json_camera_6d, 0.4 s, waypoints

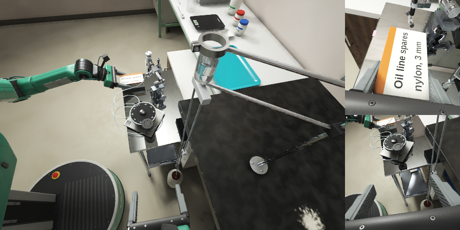R -38 194 386, -15 -42 90, 99 -10 12, 94. L -236 -178 839, 77 13 62, 24 84 -48, 69. Camera 1381, 5 -50 -86
{"right": {"position": [-0.038, 0.194, 0.386], "rotation": [-0.042, -0.903, -0.427, 0.987, -0.103, 0.120], "gripper": 0.094}, "left": {"position": [-0.236, -0.178, 0.839], "rotation": [0.589, -0.521, -0.618, 0.245, 0.844, -0.478], "gripper": 0.069}}

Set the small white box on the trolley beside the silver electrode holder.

{"right": {"position": [-0.037, 0.194, 0.386], "rotation": [-0.042, -0.903, -0.427, 0.987, -0.103, 0.120], "gripper": 0.094}, "left": {"position": [-0.236, -0.171, 0.846], "rotation": [0.589, -0.521, -0.618, 0.245, 0.843, -0.478], "gripper": 0.066}}
